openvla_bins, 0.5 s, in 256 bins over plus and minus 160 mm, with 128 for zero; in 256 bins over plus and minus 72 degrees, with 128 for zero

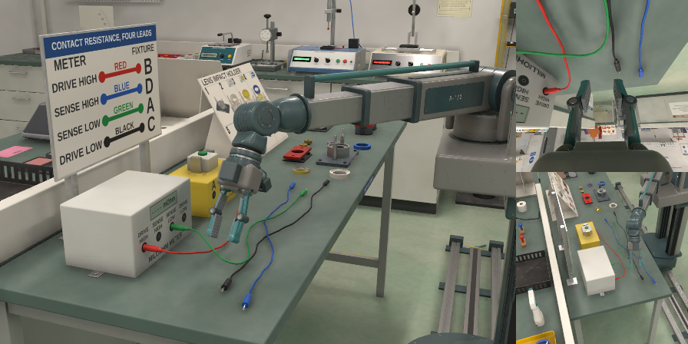R -64 113 1126, -27 95 -16, 85 15 -50, 36. Base. Camera 530, 0 -95 -30

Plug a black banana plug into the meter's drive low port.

136 138 120 128 111 123 96 128 128 128
